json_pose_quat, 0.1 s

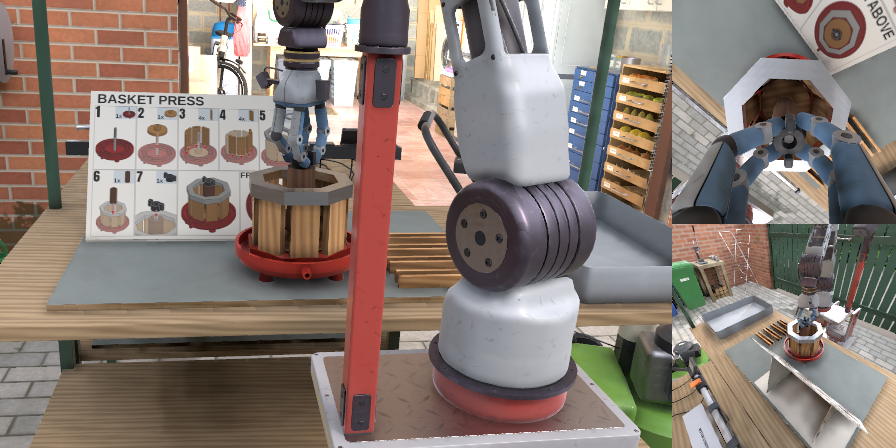R 734 204 214, 1 -1 -100, 76 -65 1, 11, tips 16 -6 143, 18 21 150, -18 18 146, -18 -8 146. Base. Camera -410 334 472, 94 -16 -31, -16 -99 5
{"arm": {"position": [0.734, 0.204, 0.214], "rotation": [0.006, 0.909, 0.417, 0.002], "gripper": 0.011, "thumb": [0.016, -0.006, 0.143], "index": [0.018, 0.021, 0.150], "middle": [-0.018, 0.018, 0.146], "ring": [-0.018, -0.008, 0.146]}, "base": [0.000, 0.000, 0.000]}

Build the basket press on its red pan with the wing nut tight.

{"arm": {"position": [0.735, 0.202, 0.215], "rotation": [0.002, 0.909, 0.416, 0.002], "gripper": 0.005, "thumb": [0.016, -0.005, 0.142], "middle": [-0.018, 0.017, 0.146], "ring": [-0.018, -0.008, 0.145]}}
